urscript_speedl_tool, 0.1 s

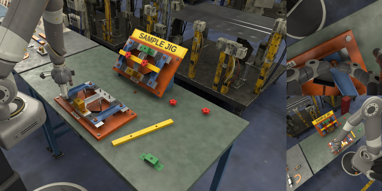R -417 747 1003, -4 100 5, -27 -6 96, 12, tips 0 -19 158, 30 95 176, 0 16 160, -30 95 176. Base. Camera 812, 1 60 80, 100 -1 0

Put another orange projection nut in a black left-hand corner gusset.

speedl(in_tool([0.000, 0.000, 0.000, 0.00, 0.00, 0.00]), a=5)
rq_move(232)
set_thumb([0.000, -0.021, 0.006])
set_index([0.000, 0.000, 0.000])
set_middle([0.000, 0.029, 0.010])
set_ring([0.000, 0.000, 0.000])
set_base([0.000, 0.000, 0.00])
